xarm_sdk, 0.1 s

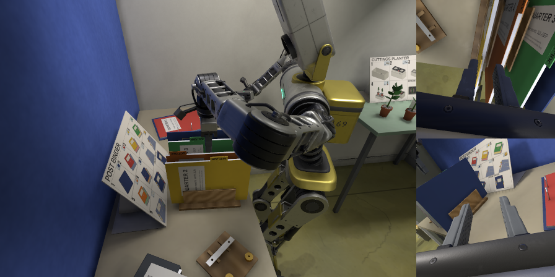R 318 -352 973, 57 82 0, 79 -55 -28, 40. L 341 206 1088, 1 -1 -100, 24 -97 1, 23. Base. Camera 220 776 1540, 17 -79 -59, -98 -19 -2
right.set_servo_cartesian([318.2, -351.6, 972.9, -89.4, -74.0, -35.2])
right.set_gripper_position(310)
left.set_servo_cartesian([340.5, 205.6, 1088.3, 179.5, -0.5, 14.2])
left.set_gripper_position(177)
base.move(0.0, 0.0, 0.0)

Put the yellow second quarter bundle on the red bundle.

right.set_servo_cartesian([288.6, -332.2, 987.9, -85.5, -85.5, -34.6])
left.set_servo_cartesian([339.3, 208.2, 1087.6, 179.8, -0.3, 14.0])
